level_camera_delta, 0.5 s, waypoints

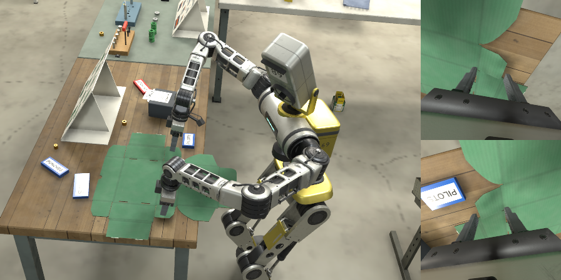R -55 1279 1477, -16 98 -13, -4 -14 -99, 59. L -68 1280 1157, -15 98 15, -4 14 -99, 60. Base. Camera 2199, 5 65 76, 100 -7 0

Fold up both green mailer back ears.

R495518513484509538500 L494518486518492537500
